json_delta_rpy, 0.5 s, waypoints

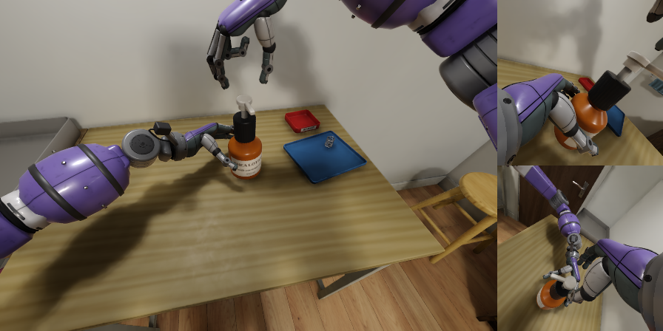R 532 -105 256, 0 0 -100, 8 100 0, 58, tips 15 10 124, 23 83 125, 6 83 126, -10 40 66. L 541 -91 75, -37 -84 -40, -92 40 0, 96, tips 15 19 119, 21 -104 125, 4 -104 125, -12 -104 121. Base. Head -15 48. Camera 183 -20 412, 64 -17 -75, -26 -97 0

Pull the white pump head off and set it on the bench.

{"right": {"position": {"x": 0.3, "y": 0.0, "z": -0.3}, "rotation": {"roll": 0.3, "pitch": -0.1, "yaw": 0.2}, "grip": 0.61, "thumb": {"thumb_x": 0.1, "thumb_y": -0.3, "thumb_z": 0.0}, "index": {"index_x": 0.0, "index_y": 0.2, "index_z": 0.0}, "middle": {"middle_x": 0.0, "middle_y": 0.6, "middle_z": -0.8}, "ring": {"ring_x": 0.0, "ring_y": 0.0, "ring_z": -0.2}}, "left": {"position": {"x": -5.1, "y": -12.4, "z": -5.3}, "rotation": {"roll": 0.0, "pitch": 0.0, "yaw": 0.1}, "grip": 0.70, "thumb": {"thumb_x": -0.1, "thumb_y": -14.7, "thumb_z": 5.3}, "index": {"index_x": -0.1, "index_y": 21.8, "index_z": 1.0}, "middle": {"middle_x": 0.0, "middle_y": 15.9, "middle_z": 0.4}, "ring": {"ring_x": 0.0, "ring_y": 23.2, "ring_z": 0.0}}, "base": {"forward": -0.3, "left": -0.1, "turn_left": 0.0}, "head": {"pan": -0.1, "tilt": -0.2}}
